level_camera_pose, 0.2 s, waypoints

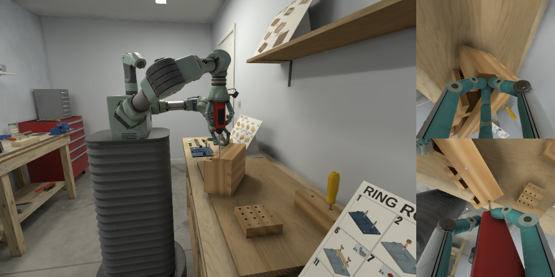R 41 125 825, -1 100 0, 6 0 -100, 31, tips 0 -16 143, 28 4 142, -21 16 145. L 93 277 1065, 47 85 -24, 77 -27 58, 5, tips 0 14 144, 8 -2 142, -9 -4 145. Base. Camera 462, 0 22 97, 100 1 0
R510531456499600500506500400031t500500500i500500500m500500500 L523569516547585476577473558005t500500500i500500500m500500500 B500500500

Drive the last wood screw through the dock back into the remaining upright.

R510534456498600500506500400016t500533474i458488470m545472456 L523570516547585476577474558021t500470480i471516472m534519465
